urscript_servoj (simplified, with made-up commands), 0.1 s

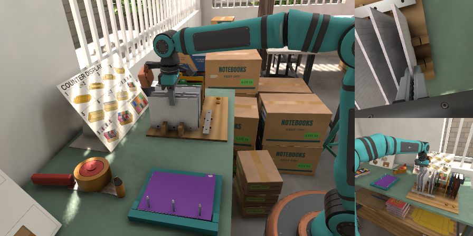R joints 32 7 92 0 81 -15, 632 -350 961, 0 0 -100, 29 96 0, 3. Base. Camera 669 472 1369, -5 -86 -51, -99 9 -5
servoj([0.5502, 0.1229, 1.5971, 0.0024, 1.4205, -0.2597])
rq_move(247)
set_base([0.000, 0.000, 0.0000])

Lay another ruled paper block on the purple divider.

servoj([0.5510, 0.1241, 1.5929, 0.0026, 1.4254, -0.2605])
rq_move(255)
